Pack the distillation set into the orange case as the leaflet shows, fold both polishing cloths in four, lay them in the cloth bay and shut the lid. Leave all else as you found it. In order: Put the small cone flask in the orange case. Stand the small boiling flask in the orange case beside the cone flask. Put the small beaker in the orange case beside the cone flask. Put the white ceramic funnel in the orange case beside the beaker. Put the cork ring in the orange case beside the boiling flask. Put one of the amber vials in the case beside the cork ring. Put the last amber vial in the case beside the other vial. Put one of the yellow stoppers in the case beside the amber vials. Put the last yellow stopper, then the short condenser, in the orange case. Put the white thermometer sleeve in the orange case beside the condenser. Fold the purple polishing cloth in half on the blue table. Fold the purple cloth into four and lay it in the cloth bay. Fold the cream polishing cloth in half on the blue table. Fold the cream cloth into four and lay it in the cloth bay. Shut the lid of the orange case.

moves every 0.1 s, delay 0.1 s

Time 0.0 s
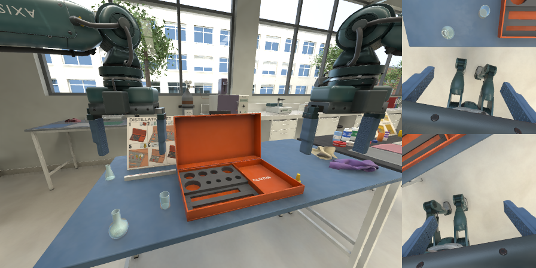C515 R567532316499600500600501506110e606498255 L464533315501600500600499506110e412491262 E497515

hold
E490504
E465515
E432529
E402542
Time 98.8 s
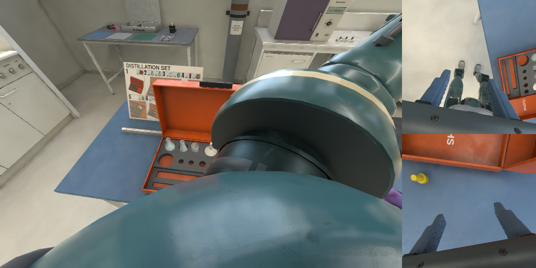C550 R590616324480598494474500597080e584493304 L417539254493600505557499582060e395499181 E445550

R519497525499484500500
R517497528499484500500
R516497529499484501500
R517497530500484501503
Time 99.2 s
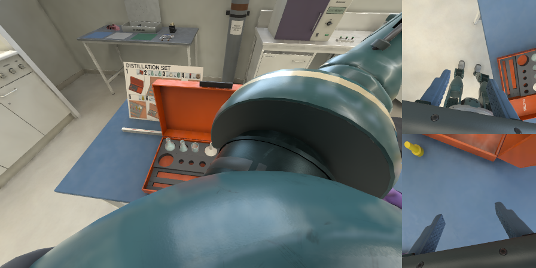C550 R598615335481598488453501588083e585497308 L417539254493600505557499582060e395499181 E445550

R517497530500484501500
R517496529499484501500
R516496529499485501500
R516497529499485500503
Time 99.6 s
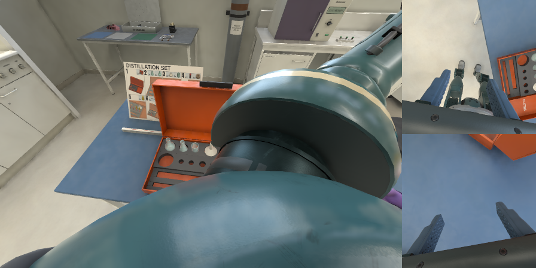C550 R605614348483597483433501574086e586504314 L417540254493600505557499582060e395499181 E445550

R517497529500484500500
R516497528500484501500
R513497522499488501500
R509498516499492500500
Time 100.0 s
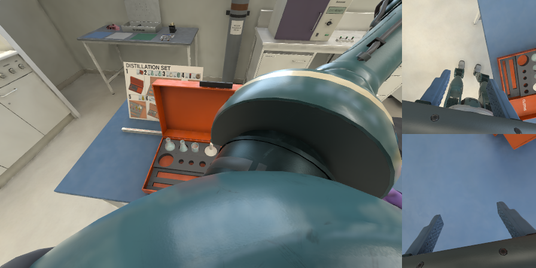C550 R611612359486597479418500557089e586512320 L417540254493600505557499582060e395499181 E445550

R505499508500496500500
hold
hold
hold
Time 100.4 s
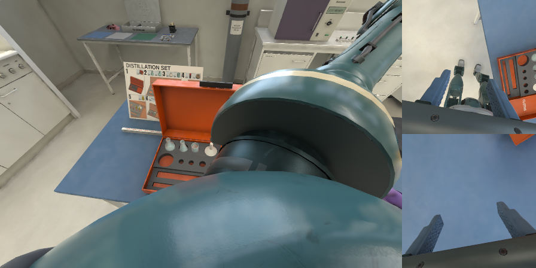C550 R613612363487597478415500553089e586516323 L417540254493600505557499582060e395499181 E445550

B501501500
B509505500
B522512500
B535519501
B541522501
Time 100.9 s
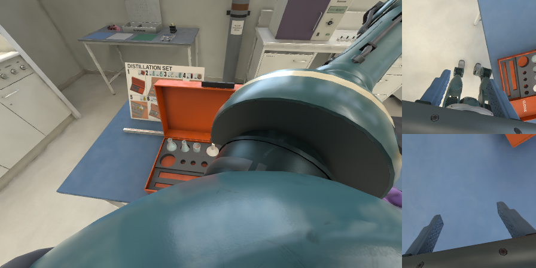C550 R612612363486597478415500553089e584516323 L416539254493600505557500582060e394499181 E445550

B539521501
B527515500
B512507500
hold
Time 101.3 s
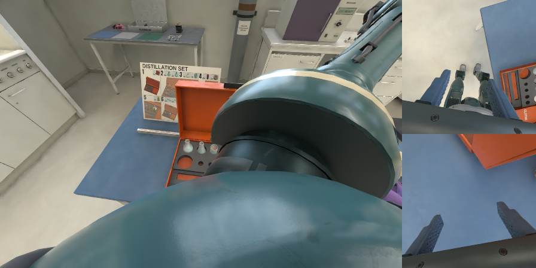C550 R613611362487597478415501553089e587516323 L417540254494600505557499582060e397499181 E445550

hold
hold
hold
hold
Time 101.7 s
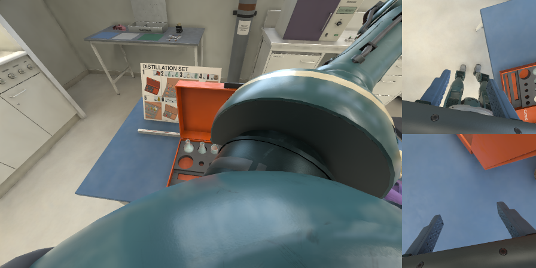C550 R613612362487597478415500553089e585516323 L417539254493600505557499582060e395499181 E445550

hold
hold
R496501507500497500500
R490502514499493500500
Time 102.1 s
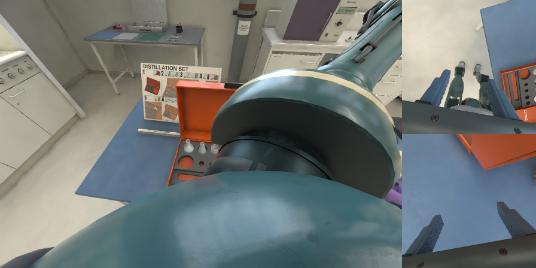C550 R613612362487597478415500553089e586516323 L417539254493600505557499582060e395499181 E445550

R485503522499489501500
R483504526498487501500
R481504528498486501500
R479504527499486501500
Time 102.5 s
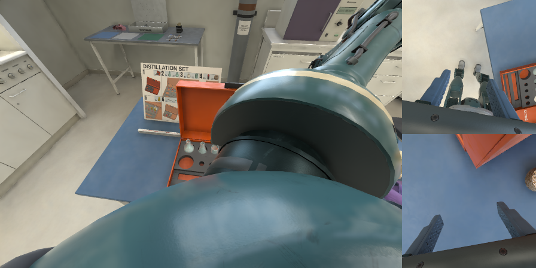C550 R607613371489596475408500540089e583520328 L417540254493600505557499582060e395499181 E445550

R477505524499487501500
R475506520499489500500
R471508515500492500500
R467508510500496500500
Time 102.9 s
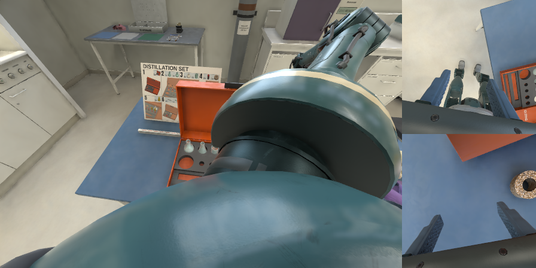C550 R598615381494596472402500522089e578526335 L417540254493600505557499582060e395499181 E445550

R465509507500498500500
R465509505500498501500
R464510504500497501500
R464509504
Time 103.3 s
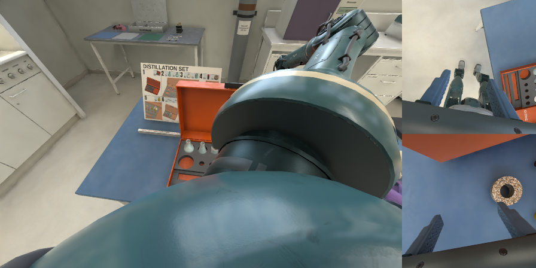C550 R583618384495596471401500517089e576527336 L417540254493600505557499582060e395499181 E445550

R464509504500498500500
R466508503500498500500
R473507502500498500500
R482505502
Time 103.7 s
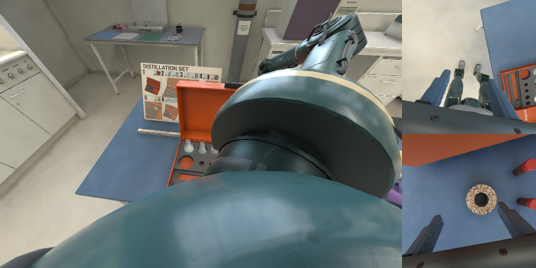C550 R568622385496596471401500513089e575529338 L417540254493600505557499582060e395499181 E445550

R490503501
hold
hold
hold
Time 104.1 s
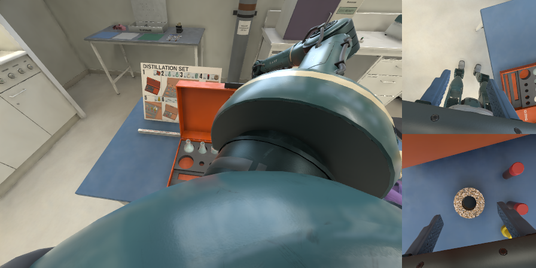C550 R563623386497596471401500513089e574531339 L417540254493600505557499582060e395499181 E445550

hold
hold
R501500500
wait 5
Re496495502
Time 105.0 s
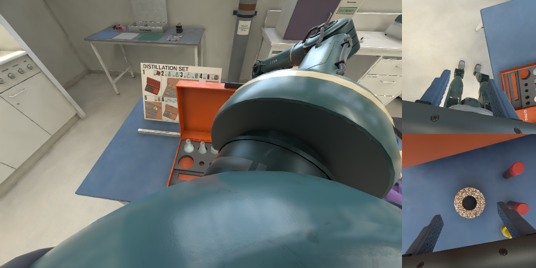C550 R563623386496596471401500513089e574531339 L417540254493600505557499582060e395499181 E445550

hold
Re495494502
R500500500e493492503
Re492492504
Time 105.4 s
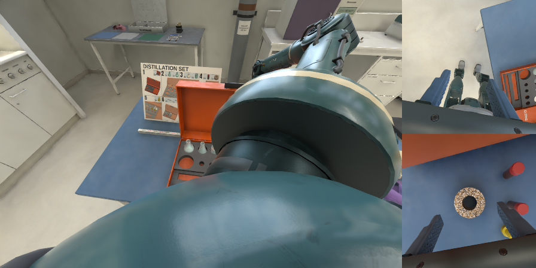C550 R563623386496596471401500513089e572529340 L417540254493600505557499582060e395499181 E445550

hold
Re494494502
Re491492504
Re489492505
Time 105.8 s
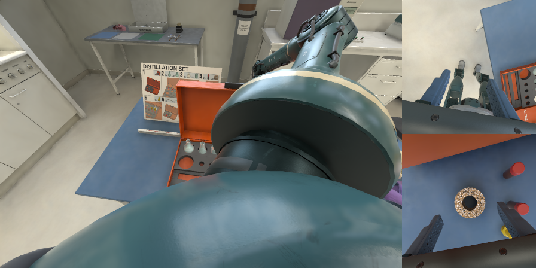C550 R563623386497596471401500513089e569526341 L417539254493600505557499582060e395499181 E445550

hold
R500499500
hold
hold
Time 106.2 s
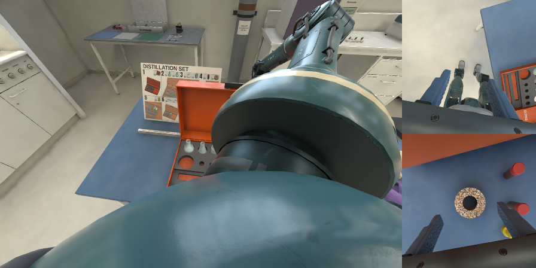C550 R563623386497596471401500513089e567524343 L417540254493600505557499582060e395499181 E445550

hold
R500505500
R500509499500499500496
R500513498
R500515497
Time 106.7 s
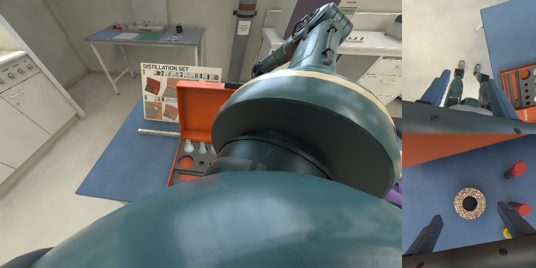C550 R563624385496595471401500512089e567526343 L417540254493600505557499582060e396499181 E445550

R500517497501500500497
R500517497
R500518497500500500497
R500517497500500500495
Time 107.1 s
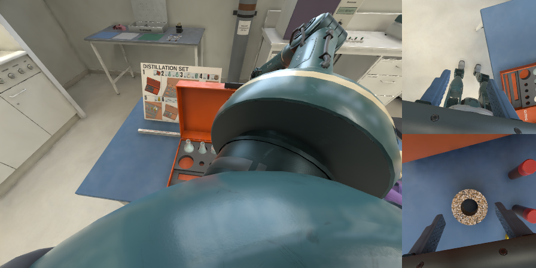C550 R563632384497596471401500512082e568530343 L417540254493600505557499582060e395499181 E445550

R499513497
R499509498
hold
hold
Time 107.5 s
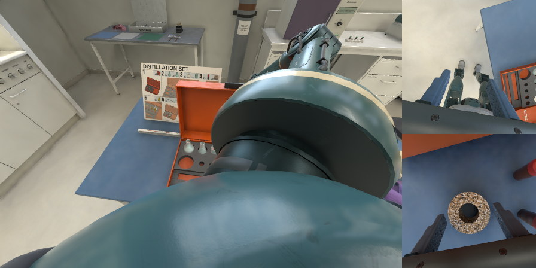C550 R563638383497596471401500512077e568535343 L417540254493600505557499582060e395499181 E445550

R500500501
hold
R500500500500500500495
hold
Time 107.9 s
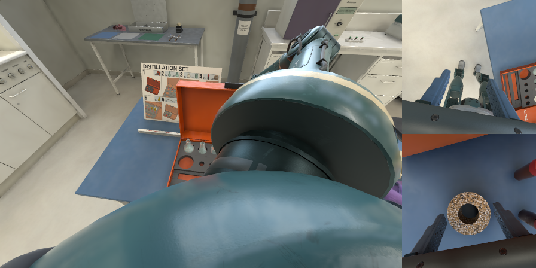C550 R563638383497596471401500512077e568535343 L417540254493600505557499582060e395499181 E445550

hold
R500500500500500500495
hold
R500500500500500500495
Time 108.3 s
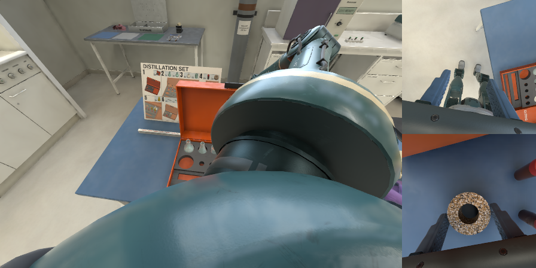C550 R563638383497596471401500512068e568535343 L417540254493600505557499582060e395499181 E445550

hold
R500500500500500500495
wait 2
R500497500
R500494500
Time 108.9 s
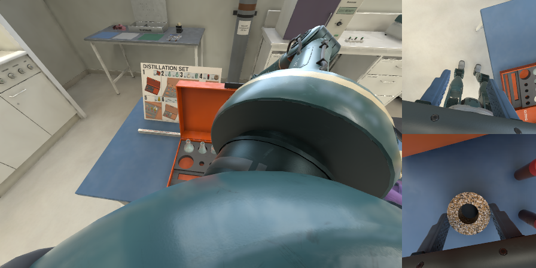C550 R563638383497596471401500512065e568535343 L417540254493600505557499582060e395499181 E445550

R500491501
R500490501
R500489501
R500487501
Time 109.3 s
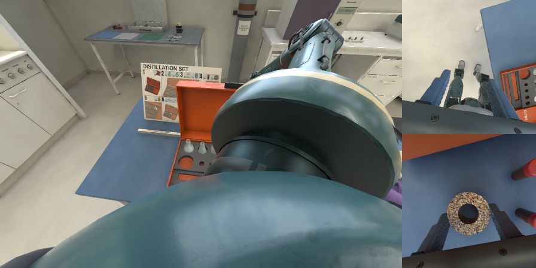C550 R563634383497596471401500512065e568532343 L417540254493600505557499582060e395499181 E445550

R500484501
R500479501
R499473501
R499468502
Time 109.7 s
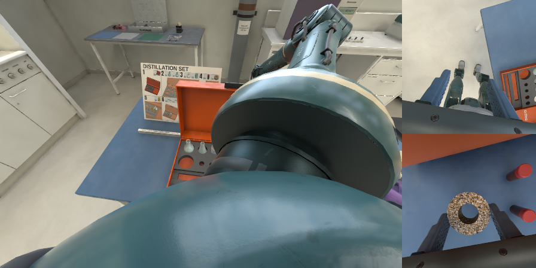C550 R563626384497596472401500512065e567526343 L417540254493600505557499582060e395499181 E445550

R499466503
R500465503
R500465502
R499466502
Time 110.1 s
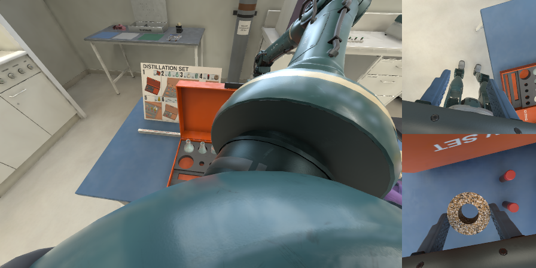C550 R563612385497596472401500512065e566516341 L417540254493600505557499582060e395499181 E445550

R499465501
R498464501
R498460501
R497456501
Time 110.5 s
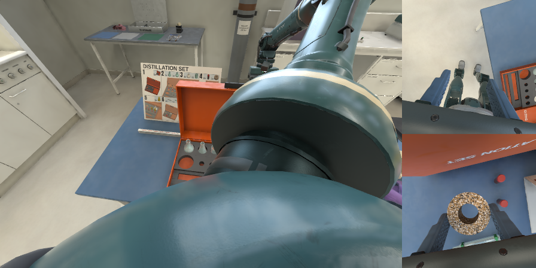C550 R562597385497596472401500511065e564506337 L417540254493600505557500582060e395499181 E445550

R497454500
R496454500
R496454500e492480489
R496454500e491481490
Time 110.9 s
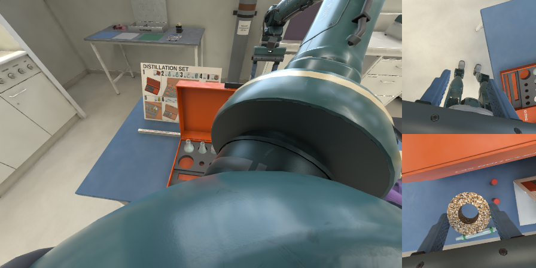C550 R561577385497596472401500511065e563497332 L417540254493600505557499582060e395499181 E445550

R496454500
R496455499500501500500
R494456498
R490458495
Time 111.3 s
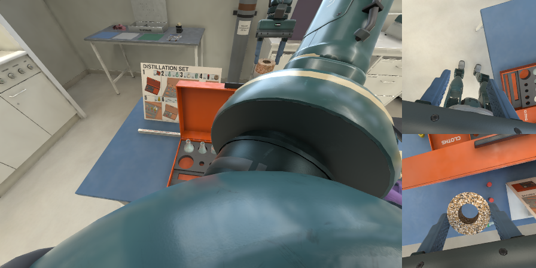C550 R559558385497596472401500512065e559490328 L417540254493600505557499582060e395499181 E445550

R483464488499496500500
R475473480499491500500e502485481
R469485475499489501500e515493480
R466494473500489501500e522500482
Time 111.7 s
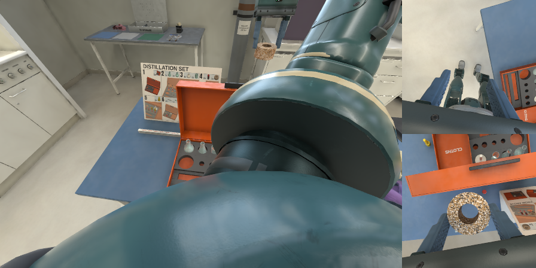C550 R551544379500596471400500503065e558483322 L417540254493600505557499582060e396499181 E445550

R465498473500489501500e524506487
R465499473500489500500e522510493
R464499472499489500500e514507496
R464499472499489501500e509507499
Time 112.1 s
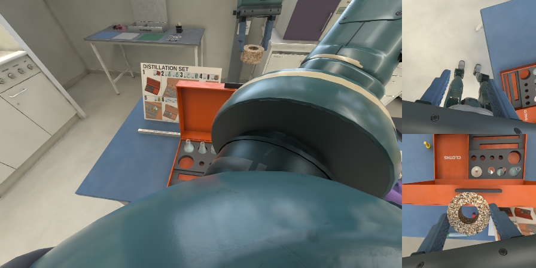C550 R538543368504596472401500489065e567484316 L417540254493600505557499582060e395499181 E445550

R464499472499489501500e504504500
R464499472500489501500e499500501
R464499472499489501500e499503506
R464499471499488501500e496503509
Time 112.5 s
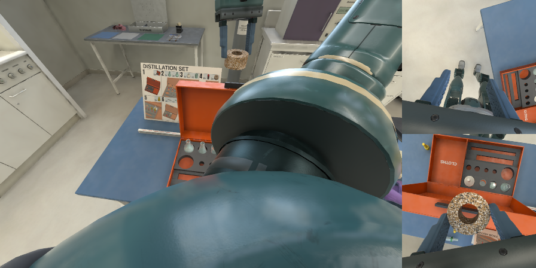C550 R521542354509596473404500471065e569486315 L417539254493600505557499582060e395499181 E445550

R465499472499488500500e490498507
R465499472500489500500e486494506
R464499471500489501500e486500512
R464499472499489501500e483499513
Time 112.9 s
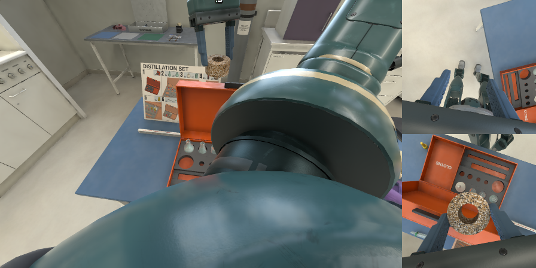C550 R507542342514596475411501454065e565485318 L417539254493600505557500582060e396499181 E445550

R465503473499489501500e478495512
R465509473499488501500e476498515
R471520477499488501500e478503517
R478532483499490501500e481509520
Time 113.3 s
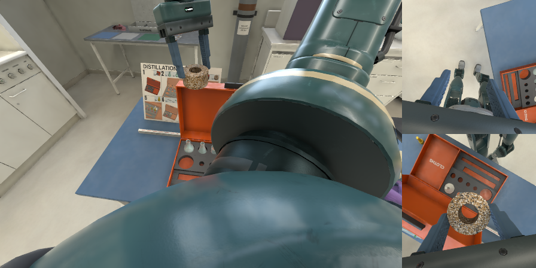C550 R493544330518596477420500439065e556484324 L417540254493600505557500582060e396499181 E445550

R485540489500491501500e484514523
R490544492500492501500e485514520
R493545494500493501500
R494545494500493500500
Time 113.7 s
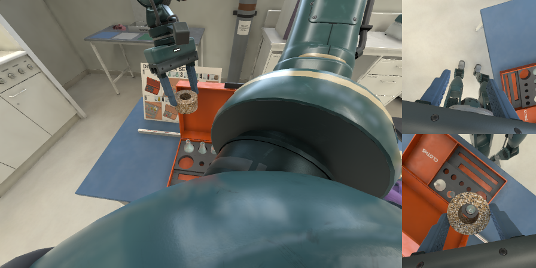C550 R487561325520596479429500430065e549488332 L417540254493600505557500582060e395499181 E445550

R494545495500492500500
R494545495500492500500
R495545496500493501500
R496543497500495501500
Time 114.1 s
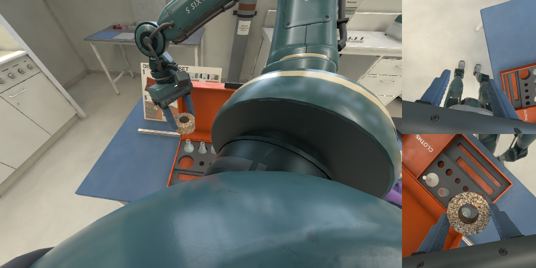C550 R484580323523595481437500422065e538491338 L417539254493600505557499582060e396499181 E445550

R498542498e481521516
R499540499500499500500e485524517
R500539500e483521513
R500539500
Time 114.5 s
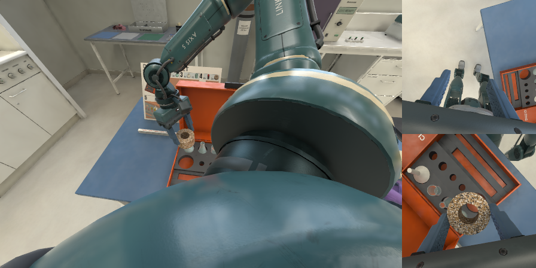C550 R483598322524595482440500420065e529499344 L417539254493600505557500582060e395499181 E445550

R500539500
R500538500
R500533500
R500527500
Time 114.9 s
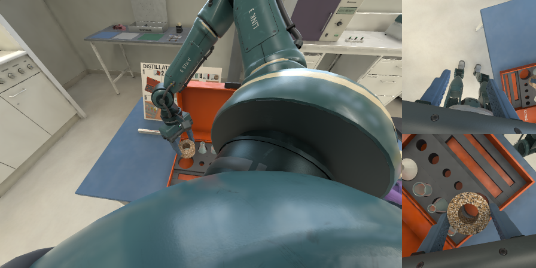C550 R483615322524595482440500420065e520506347 L417539254493600505557499582060e396499181 E445550

R500523500
R500521500
R501517500
R500512500
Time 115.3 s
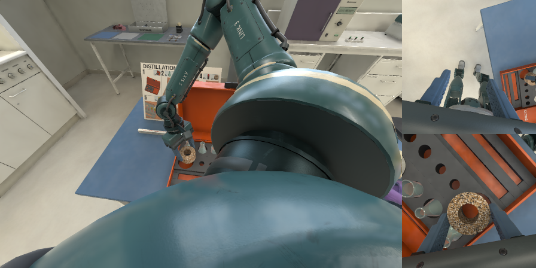C550 R483625322523596482440500420065e513512349 L417539254493600505557499582060e396499181 E445550

R500506500
hold
hold
R497502498
R494504496
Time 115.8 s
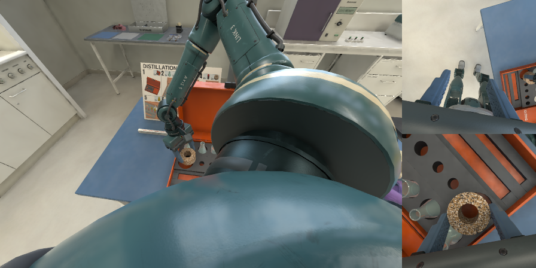C550 R483627322523596482440500420065e511514349 L417539254493600505557499582060e396499181 E445550

R493506496
R494506497
hold
hold
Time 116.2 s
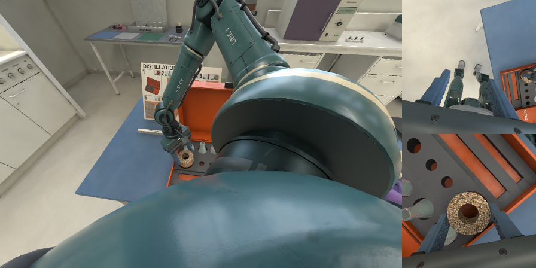C550 R481629320523596482440500420065e507515349 L417539254493600505557499582060e396499181 E445550

hold
R500502500e502504502
R500504500e505507504
R500505500e505508504
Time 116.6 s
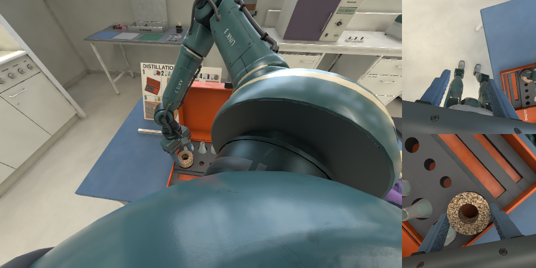C550 R481630320523596482440500420065e507516349 L417539254493600505557499582060e396499181 E445550

R500505500e503508503
R500504500e499504501
R500504500e495501499
Re496500499
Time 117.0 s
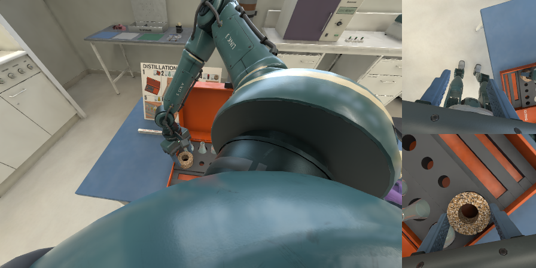C550 R480632320523596482440500420065e508519350 L417539254493600505557499582060e395499181 E445550

R500501500
hold
hold
R500502500e495499498
R500504500e492497497
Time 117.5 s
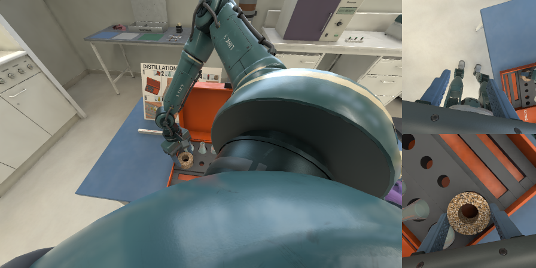C550 R480633320523596482440499420065e507519350 L417540254493600505557499582060e395499181 E445550

R500505500e489497496
R500505501e487498495
Re493497497
hold
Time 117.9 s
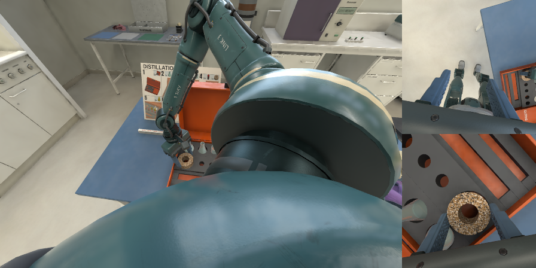C550 R480635320523596482440500420065e503518348 L417540254493600505557499582060e395499181 E445550

R500500500
hold
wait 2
R500500500501500500510
R500500500501500500508
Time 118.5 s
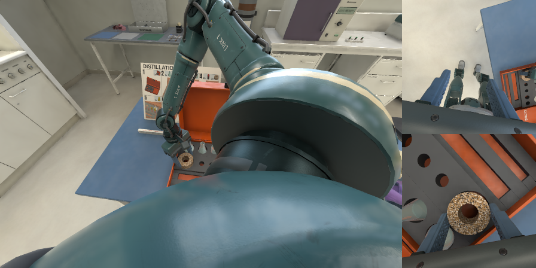C550 R480635320523596482440500420065e502518348 L417539254493600505557499582060e396499181 E445550

hold
hold
hold
hold
R500494499e511500504
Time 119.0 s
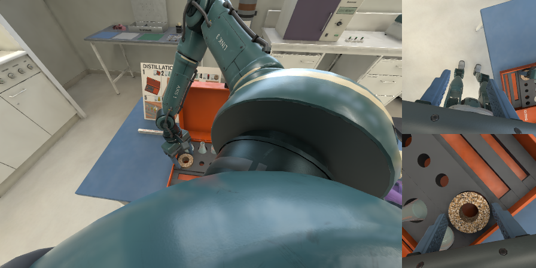C550 R480635320523596483440500420073e502518348 L417539254493600505557499582060e395499181 E445550

R500486499499500500500e518498505
R500479500e519491503
R500474500e517485500
R500472500e517483498
